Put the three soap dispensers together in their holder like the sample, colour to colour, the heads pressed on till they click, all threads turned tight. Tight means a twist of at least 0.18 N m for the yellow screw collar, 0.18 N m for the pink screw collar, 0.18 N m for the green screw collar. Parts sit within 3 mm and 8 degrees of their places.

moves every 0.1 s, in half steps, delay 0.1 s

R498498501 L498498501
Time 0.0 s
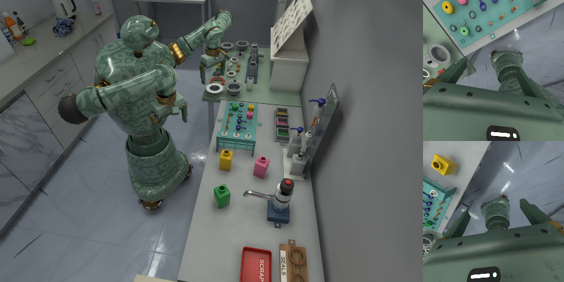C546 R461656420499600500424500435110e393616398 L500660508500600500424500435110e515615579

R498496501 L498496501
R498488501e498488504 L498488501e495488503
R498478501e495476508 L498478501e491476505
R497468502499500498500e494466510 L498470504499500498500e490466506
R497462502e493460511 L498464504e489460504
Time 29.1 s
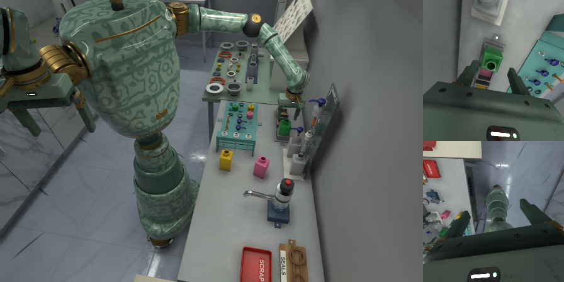C546 R418592348500600500400500492110e352568342 L585688465500600500400500506066e543597511

L414494435498452501500
L421500426498450501500
L428502419498450501500e502502452
L438504411497450499500
L447508408499450498500
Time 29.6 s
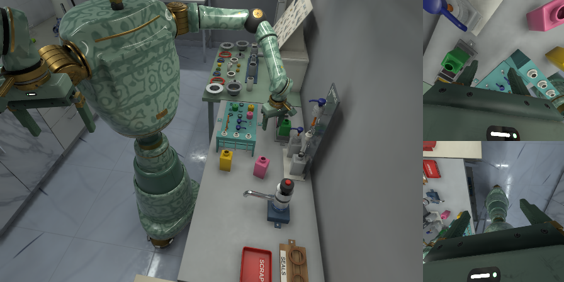C546 R418592348500600500400500492110e352568342 L564686446500600499408500461066e543592505

L459510404500450500500
L467512401498450501500
L475514403497454499500
L483514413497460499500
L491514438497470499500
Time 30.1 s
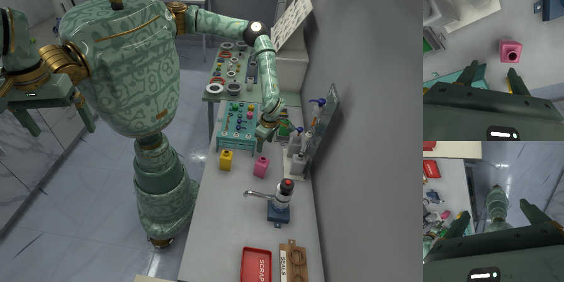C546 R418592348500600500400500492110e352568342 L553689422500600499432500426066e540596481

L497514464497482499500
L499508487497492499500
L501502497
L501498502500500500500
hold
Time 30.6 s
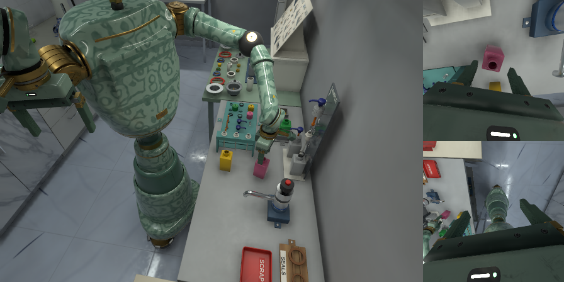C546 R418592348500600500400500492110e352568342 L551692410501600498449498414066e536600472

L500500500
L500500500
hold
L499506503
L499518503
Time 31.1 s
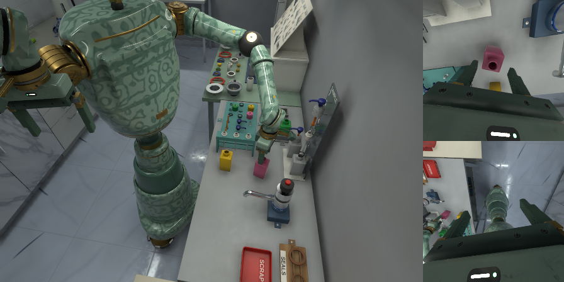C546 R418592348500600500400500492110e352568342 L551692410501600498449498414066e536600472

L499538503e490522487
L501552502
L500546500
L498534501
L500518500
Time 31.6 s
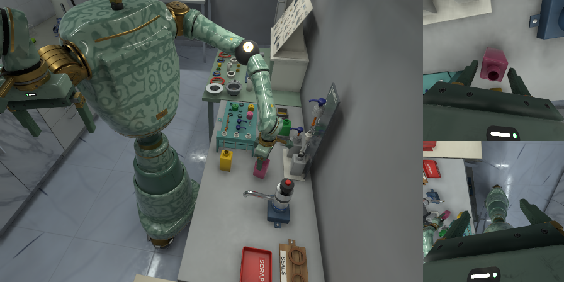C546 R418592348500600500400500492110e352568342 L551703410500600498449499414066e533607469

L500506500
hold
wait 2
L501498502500500500478
hold
hold
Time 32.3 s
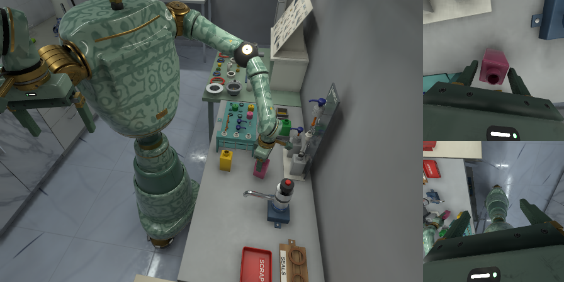C546 R418592348500600500400500492110e352568342 L551705410501600498449498414066e532609468

hold
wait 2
L499486503
L503470510
L517452532500496500500
L529440557500494500500
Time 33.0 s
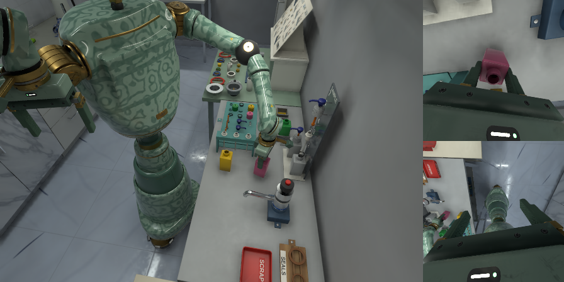C546 R418592348500600500400500492110e352568342 L552702411501600498449498414049e534606470

L537436573500494500500
L542438582501492502500e530444578
L544440585501490502500
L542444587501488502500
L544448590501488502500
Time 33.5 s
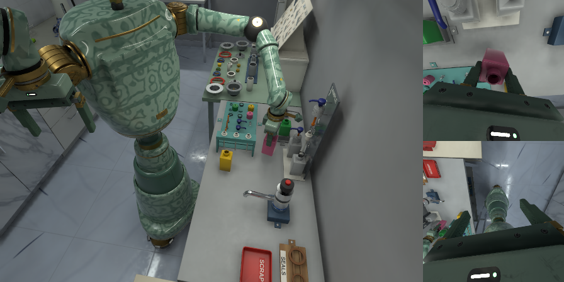C546 R418592348500600500400500492110e352568342 L561687428501600497454498411049e543592491

L545452592501486502500e503488591
L548456592501484502500e497488585
L549462594500484500500
L549468594500484500500
L549478597503484501500
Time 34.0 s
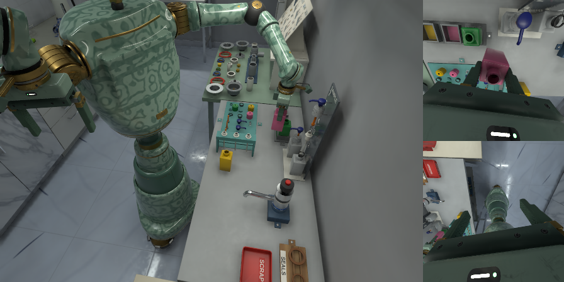C546 R418592348500600500400500492110e352568342 L575672455501600497467498406049e543586514

L551490597501486502500
L550508596500490500500
L543536588502490499500
L537560573502492499500
L525578546500494500500
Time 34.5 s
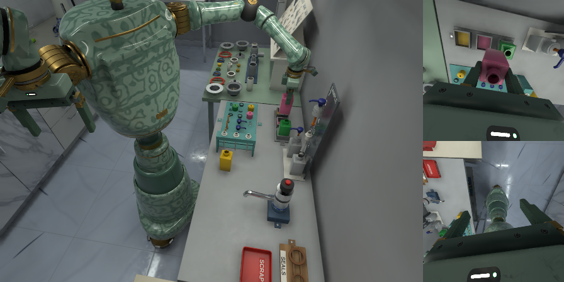C546 R418592348500600500400500492110e352568342 L589673481500600498479498402049e540589528

L513586522499494498500
L505568509e505530474
L499542503
L497520499
hold
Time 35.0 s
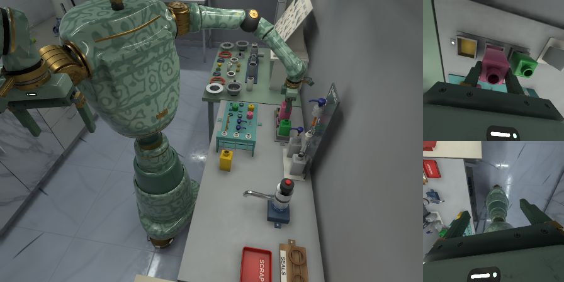C546 R418592348500600500400500492110e352568342 L593692488501600498483498401049e540598523

hold
hold
L500498500
hold
L500496500
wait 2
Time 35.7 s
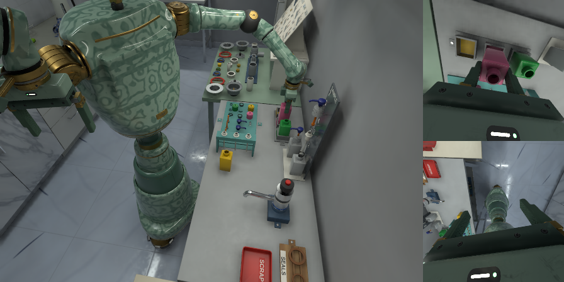C546 R418592348500600500400500492110e352568342 L592693488501600498483498401049e540598523

hold
L502510499
L503520501
L503532501
L503538501
L500534500
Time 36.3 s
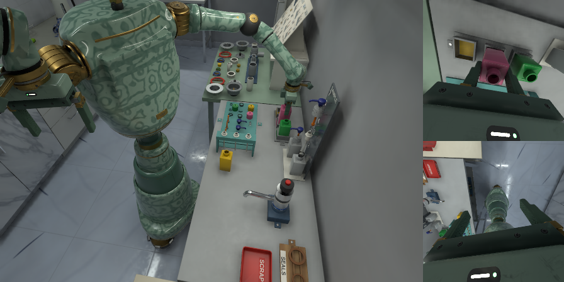C546 R418592348500600500400500492110e352568342 L593697488501600497483498401049e540601520

L498524501
L498512501
hold
hold
L500498500500500500517
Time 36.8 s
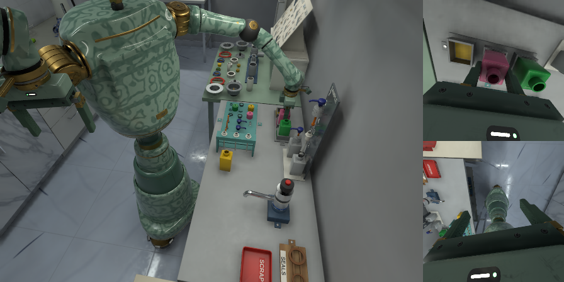C546 R418592348500600500400500492110e352568342 L593703488501600497483498401049e540606517

hold
hold
hold
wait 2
L500486500
L500468500
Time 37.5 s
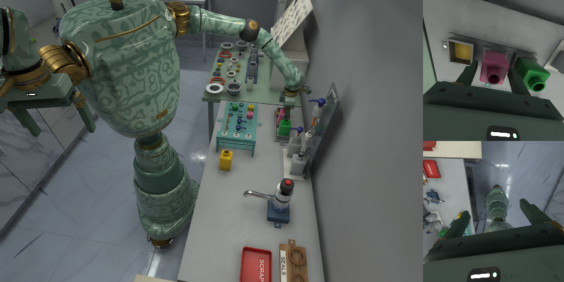C546 R418592348500600500400500492110e352568342 L593703488501600497483498401066e540606517

L498442501
L492424495
L466436471
L438460446501500502500e499458517
L424478436e500474507
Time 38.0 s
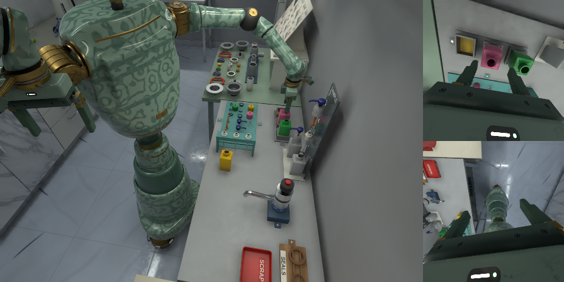C546 R418592348500600500400500492110e352568342 L590688486501600497483498401066e540596525

L420486432e499488503
L418490430500502500500
L418492430
L420496432500502500500
L420498432
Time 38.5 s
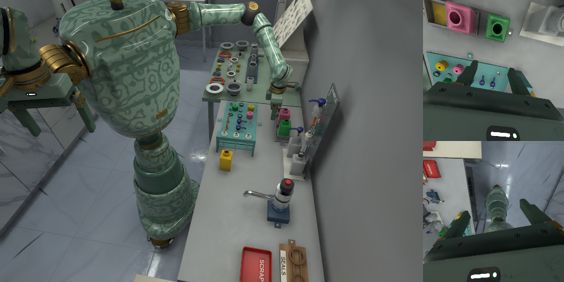C546 R418592348500600500400500492110e352568342 L570684469501600498482498402066e541591524

L420500432500502500500
L421500431498504501500
L420500429e508496439
L418502430500502500500
L420504432
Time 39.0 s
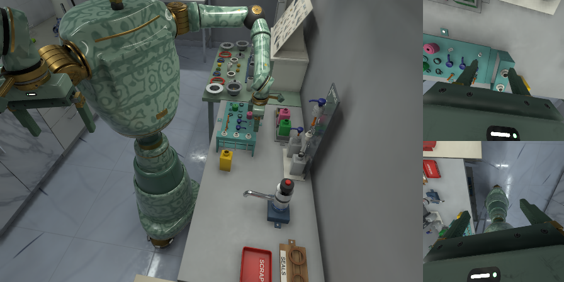C546 R418592348500600500400500492110e352568342 L546684447501600498480498402066e543590510

L420506432
L421510431498502501500
L422512432
L425518437
L434522444500502500500
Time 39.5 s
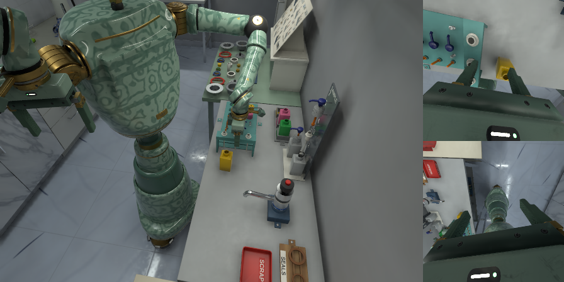C546 R418592348500600500400500492110e352568342 L523686428501600498478499402066e542593488

L457524463
L478520483
L492512495
hold
hold
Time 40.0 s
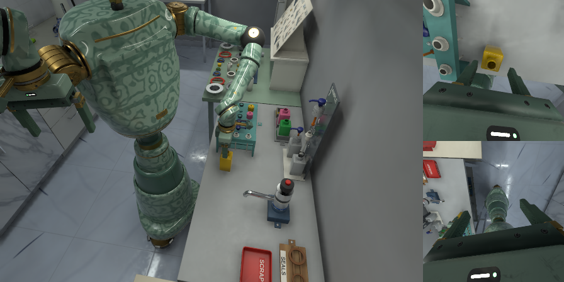C546 R418592348500600500400500492110e352568342 L513692419501600499478499403066e538598476

hold
L499504503
L500508504500502500500
L501510506
L500512504500502500500
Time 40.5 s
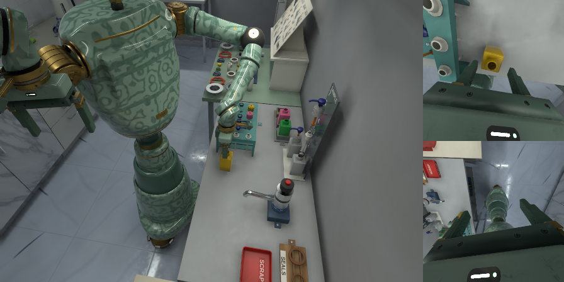C546 R418592348500600500400500492110e352568342 L513693420501600498477499403066e538599476

L499532503
L499552503e490530492
L499548503
L501534502
L500518500
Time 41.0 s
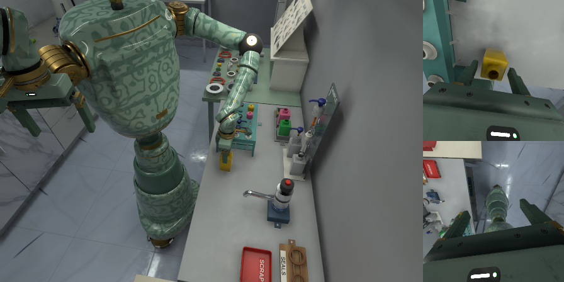C546 R418592348500600500400500492110e352568342 L513702420501600499476499403066e537605475

hold
hold
L500498500499500498478
hold
hold
